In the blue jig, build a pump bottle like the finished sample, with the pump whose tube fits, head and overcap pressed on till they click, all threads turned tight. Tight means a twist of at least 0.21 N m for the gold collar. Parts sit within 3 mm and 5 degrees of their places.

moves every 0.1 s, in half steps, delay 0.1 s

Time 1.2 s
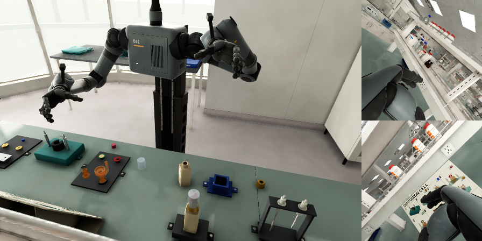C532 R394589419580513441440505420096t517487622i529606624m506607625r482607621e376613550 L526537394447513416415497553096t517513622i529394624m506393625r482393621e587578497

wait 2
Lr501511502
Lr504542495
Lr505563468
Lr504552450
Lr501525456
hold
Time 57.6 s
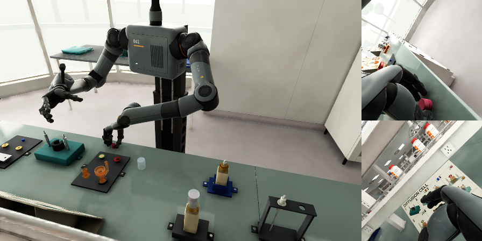C532 R394589418580513441440505420096t517487622i529606624m506607625r482607621e376613550 L419662452488595471592500462025t516473624i525432625m506432625r487459566e528588437

Lt500495500i499505500m500505500
Lt500495500i499506500m500505500
Lt500499500i500504500m500505500
L502498499t501498499i500502499m500501499
L503480498t502484495i499507497m500506497r500500499e511502504
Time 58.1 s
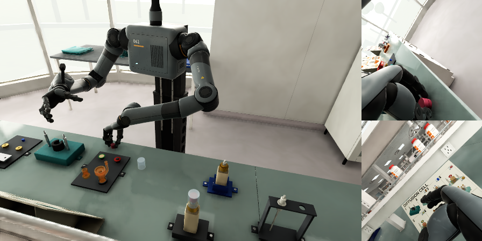C532 R394589419580513441440505420096t517487622i529606624m506607625r482607621e376613550 L419662452488595471592500461017t516471624i525438625m506438625r487459566e528588437

L506458495t504470488i499513495m500511494r500500497e522506508
L529452488500496500500t503471489i499514495m500512495e543498510
L554454475500492500500t503475491i499513496m500511495r500500497
L577462463503488500500t503475490i499514495m500512494r500500497
L590470456503486500500t504471488i499516494m500514493
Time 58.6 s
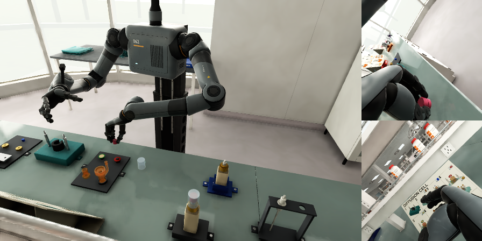C532 R394589419580512441440505420096t517487622i529606624m506607625r482607621e376613550 L428651448489595470594500465013t516467623i525438625m506438624r487459563e542584439

L597476452502486499500t505468485i499517493m500515492r500500497e589438517
L597476452502486499500t505467485i499518493m500516493e584430520
L596476453504486499500r500499497e579426527
L594476455504486499500e573426535
L596474451502484499500e565424541
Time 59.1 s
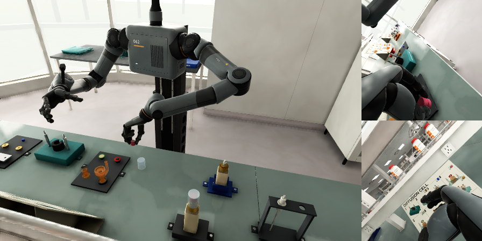C532 R394589418580513441440505420096t517487622i529606624m506607625r482607621e376613550 L454644435493596472597501478012t516467623i525438624m506438624r487459559e564566446

L596476451502484499500m500516492r500499498e557424544
L597476452503486500500e550424548
L597476452503486500500
L596476451502484499500
L596476451502484499500
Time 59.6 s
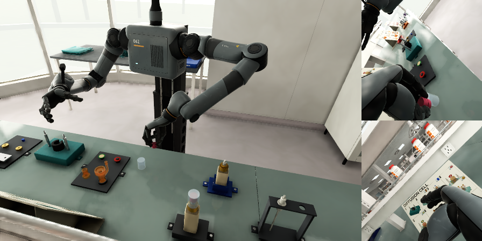C532 R394589418580513441440505420096t517487622i529606624m506607625r482607621e376613550 L480637423497596473600501491012t516467623i525438624m506438624r486458556e577546459

L596478451503486500500
L596478451503486500500
L596478451502484499500
L599478451502484499500
L599478451500484500500
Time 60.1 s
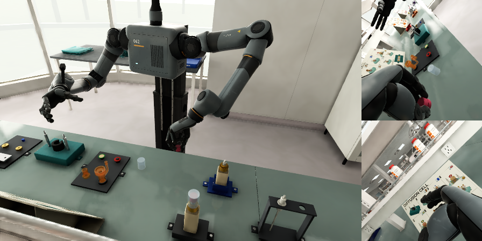C532 R394589418580513441440505420096t517487622i529606624m506607625r482607621e376613550 L506630410501597475600500505012t516467623i525438624m506438624r486458556e578527469

L597476452500486500500
L599476451502486499500
L597476452502484499500t505469486i499517493
L594476452502484499500t504472488i499515494m500514493r500499500
L586478458502486499500t504477491i499513496m500511495
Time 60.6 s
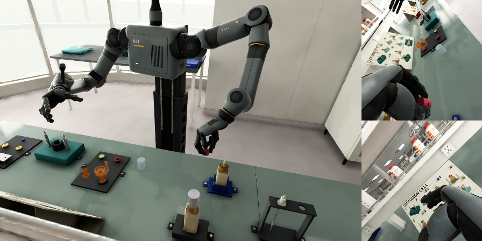C532 R394589418580513441440505420096t517487622i529606624m506607625r482607621e376613550 L532623397504597477598500518012t516467623i525438624m506438624r486458556e576519473

L561494471
L531512484500496500500
L511514494i499513495
L504506499500498497500
hold
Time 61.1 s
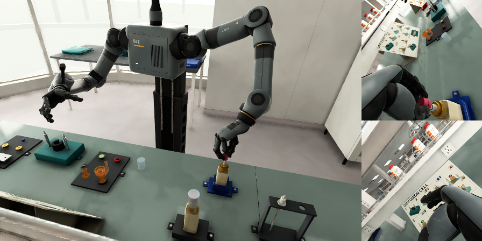C532 R394589418580513441440505420096t517487622i529606624m506607625r482607621e376613550 L544623391505597478597500524013t517467623i525438625m506438624r486457556e577521472

L498500501
hold
L500504497500500503500
L502508496499500506500
L502512496
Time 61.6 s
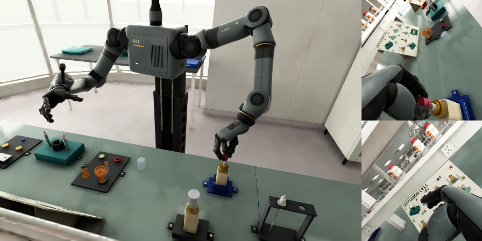C532 R394589419580513441440505420096t517487622i529606624m506607625r482607621e376613550 L544623391505597478597501524013t517467623i525438625m506438624r486457556e577522472

L500514500
L501518502t504473489i499515495m500513494
L501524502t504470487i499516494m500515493
L501528502t505467485i499518493m500516492
L503530500
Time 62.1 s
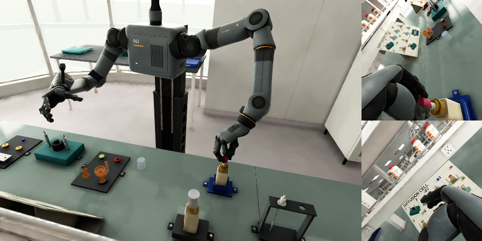C532 R393589419580512441440505420096t517487622i529606624m506607625r482607621e376612550 L544626391504597477597502524012t516467623i525439624m506439624r486457556e578525471

L503524500
Lt506466484m500515493
L502514499
L502506499
L502498499
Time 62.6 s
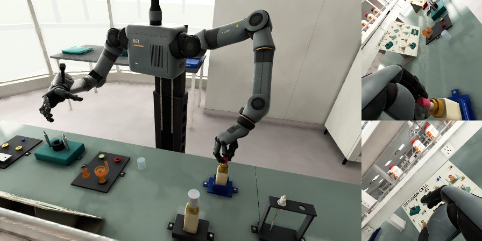C532 R394589419580512441440505420096t517487622i529606624m506607625r482607621e376613550 L544626391504597477597502524012t515467623i525439624m506438624r486457556e578524471

L503492500
L500492500
L498494501t505472488i499514495m500514494
Lt504476491i499512496m500511495
hold
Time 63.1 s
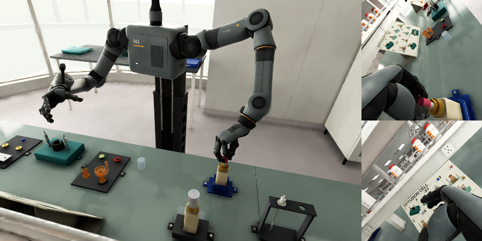C532 R394589419580513441440505420096t517487622i529606624m506607625r482607621e376613550 L544625391504597478597502524012t516467623i525438624m506438624r486457556e577523472

hold
Le505506504
hold
Le506510505
hold
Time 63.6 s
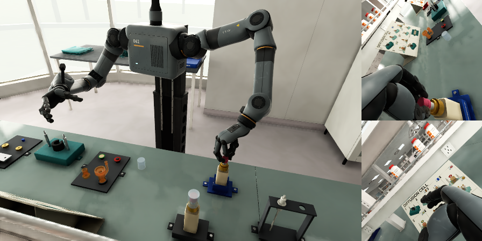C532 R394589418580513441440505420096t517487622i529606624m506607625r482607621e376613550 L544625391504597478597502524013t516467623i525438625m506438624r486457556e579525472

hold
Le505508504
Lt502485495i499508497m500507497
L497502500t500497500i500501500m500501500
L500508503t500501500i500499500m500499500
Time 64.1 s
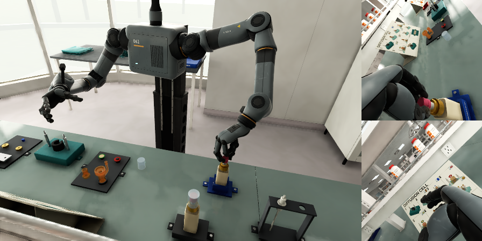C532 R394589418580513441440505420096t517487622i529606624m506607625r482607621e376613550 L544625391504597478597502524013t516468623i525438625m506438624r486457556e579526473

Lt500501500i500498500m500499500
L500502500t500501500i500498500m500498500
Lt500502500i500498500m500498500
L498492501t501508500i501493500m500492500r500501503
L498472504t501513500i501488500m500487500r500501505
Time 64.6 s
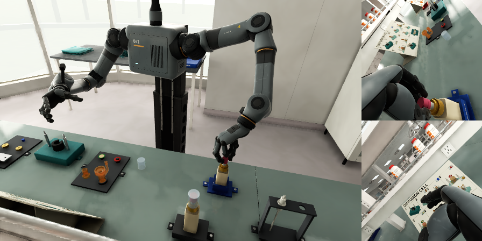C532 R394589418580513441440505420096t517487622i529606624m506607625r482607621e376613550 L544625391504597478597502524022t516472624i525434625m506433625r486457557e579526473

L489452509500502500500t501516500i501484500m500484500r500501505
L470434513497506500500m500489500r500501505
L448436521496508498500r500501505
L424462529494508499500r500501504
L406488535494508499500r500501503e500494510
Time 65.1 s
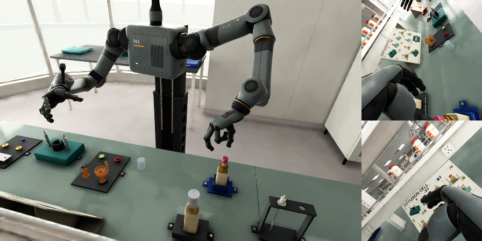C532 R394589419580512441440505420096t517487622i529606624m506607625r482607621e376613550 L533612396504597475598501520053t516488624i527418625m506418625r487459565e578518479

L398498539494510499500
L398500539494510499500
L398502539497510500500
L397502540497508500500
L398502539494508499500
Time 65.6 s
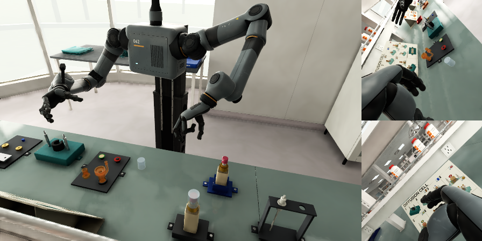C532 R394589419580513441440505420096t517487622i529606624m506607625r482607621e376613550 L505612406503595470599500511054t516488624i527418625m506418625r487460567e577519476

L403502538494510499500
L409500536497510500500
L415500534497508500500
L413502532496508501500e512608453
L409506530494508499500
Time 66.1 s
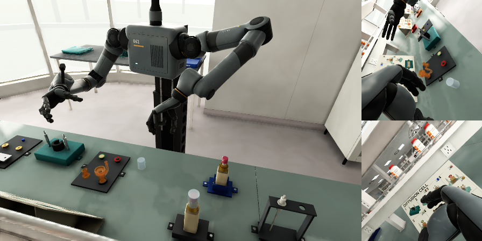C532 R394589419580513441440505420096t517487622i529606624m506607625r482607621e376613550 L481613416501594466600500503054t516488624i527418625m506418625r487460567e578535464

L414520529494508499500
L428538525494508499500
L445560520493508501500
L462582517493508501500
L477594513494508499500
